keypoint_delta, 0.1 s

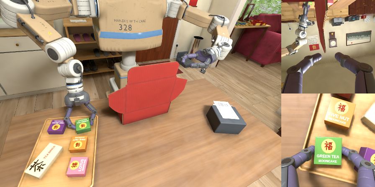R -200 508 383, 16 91 -39, -93 0 -37, 50, tips 0 -33 146, 0 33 146. L 214 255 519, -82 5 -58, 57 -6 -82, 28, tips 0 23 146, 0 -22 146. Base. Camera 1353, 6 64 77, 100 -9 0

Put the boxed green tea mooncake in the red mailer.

R501483501486500493515500505t500515497i500480495 L500500500503500496497500504t500500500i500500500 B500500500
